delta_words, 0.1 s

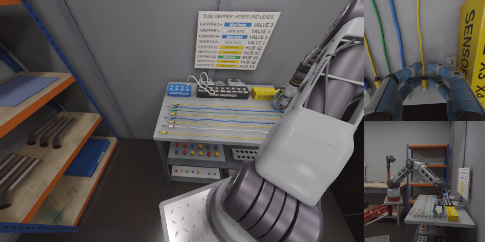R 589 486 571, -2 100 0, 13 0 99, 9, tips 18 -12 147, 18 13 147, -18 14 146, -18 -14 146. Camera 501, 0 74 68, 100 0 0

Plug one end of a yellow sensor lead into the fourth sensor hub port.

R left 1 down 7 near 1 tipaway 0 close 9t500504500i500495500m500501501r500499501
